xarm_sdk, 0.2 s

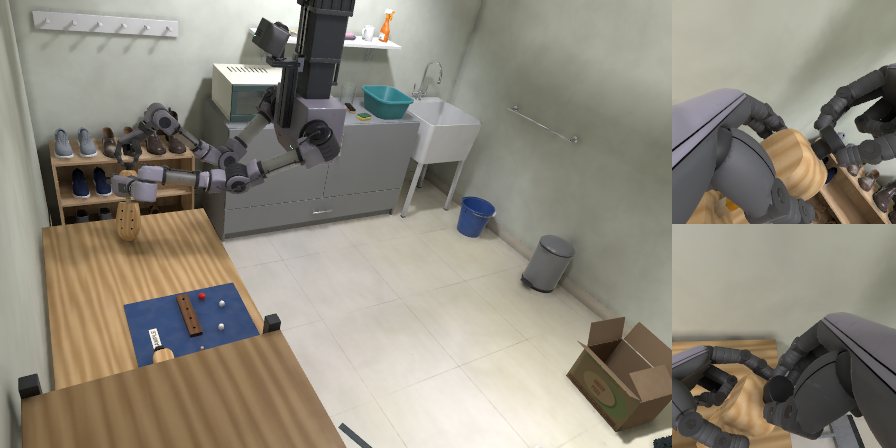R 663 -154 287, 13 41 -90, 90 -44 -6, 25, tips 15 25 124, 22 65 126, 5 66 125, -12 43 56, -28 41 51. L 671 -123 237, -35 -86 -36, -93 36 4, 72, tips 15 -4 124, 24 -90 125, 5 -91 125, -11 -40 66, -27 -38 59. Base. Camera 877 1581 1200, -49 -69 -54, -86 47 18
right.set_servo_cartesian([663.1, -153.9, 287.2, -175.9, -25.1, 62.4])
right.set_gripper_position(221)
right.move_thumb(15.4, 25.5, 124.2)
right.move_index(22.1, 65.0, 125.5)
right.move_middle(5.0, 66.0, 125.3)
right.move_ring(-11.8, 43.2, 55.8)
right.move_little(-27.8, 40.6, 50.6)
left.set_servo_cartesian([671.4, -123.5, 236.9, 173.5, -68.6, -105.1])
left.set_gripper_position(634)
left.move_thumb(15.5, -3.8, 124.5)
left.move_index(24.4, -90.2, 125.4)
left.move_middle(5.0, -90.6, 125.2)
left.move_ring(-11.3, -39.6, 66.4)
left.move_little(-27.0, -37.6, 58.9)
base.move(0.0, 0.0, 0.0)

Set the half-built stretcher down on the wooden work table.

right.set_servo_cartesian([663.0, -153.7, 287.3, -175.9, -25.1, 62.4])
right.set_gripper_position(86)
right.move_thumb(20.5, 57.5, 112.1)
right.move_index(20.1, 45.0, 118.4)
right.move_middle(5.0, 52.1, 119.9)
right.move_ring(-11.7, 43.3, 55.8)
right.move_little(-27.7, 40.7, 50.6)
left.set_servo_cartesian([671.4, -123.4, 236.9, 173.5, -68.6, -105.1])
left.set_gripper_position(573)
left.move_thumb(15.0, -7.8, 124.5)
left.move_index(24.5, -85.7, 125.4)
left.move_middle(5.0, -86.1, 125.2)
left.move_ring(-11.1, -39.7, 66.7)
left.move_little(-27.0, -37.6, 60.0)
